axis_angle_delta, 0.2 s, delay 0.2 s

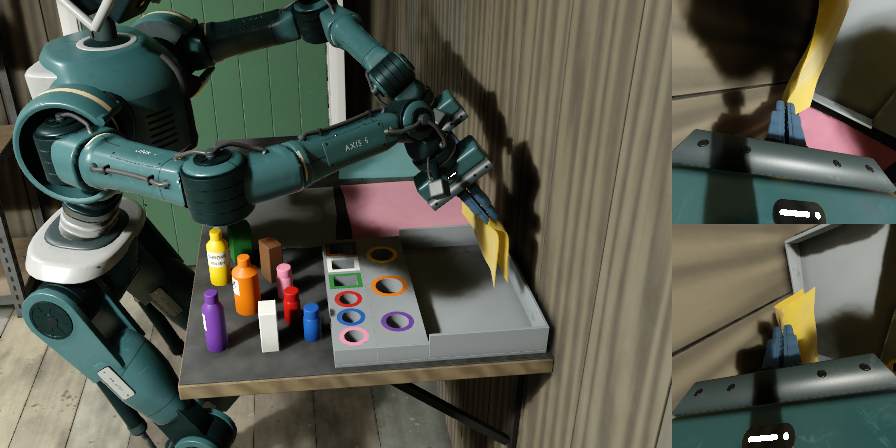R 678 -152 1011, 60 14 -79, -77 -17 -62, 2. L 640 32 1014, 60 13 -79, -77 -18 -62, 2. Base. Camera 614 -1228 1608, -14 86 -50, 99 14 -3

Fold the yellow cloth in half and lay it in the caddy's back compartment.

right position: 0.1 -0.1 0.0; rotation: 0.06 -0.88 -0.48 0.1; gripper: 0.0
left position: 0.1 -0.1 0.0; rotation: 0.09 -0.90 -0.42 0.1; gripper: 0.0
base: 0.0 0.0 0.0
